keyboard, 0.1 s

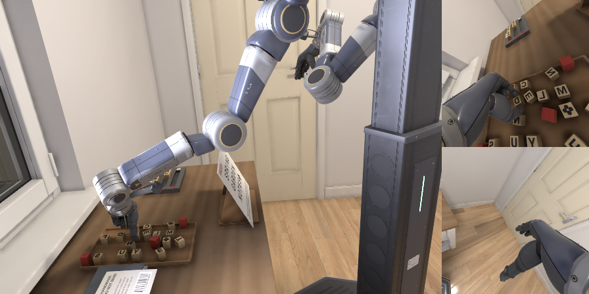R 327 216 1304, 0 100 0, -46 0 89, 96, tips 15 -12 123, 21 106 124, 4 106 125, -13 107 122, -28 104 102. L -301 521 771, 0 100 0, 26 0 -97, 13, tips 15 -27 124, 15 -67 126, 6 -44 74, -10 -40 66, -21 -39 60. Base. Camera 550, -4 34 94, 99 10 0

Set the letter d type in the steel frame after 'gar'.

L> x6 thumb 0 -2 -1 index 1 2 0
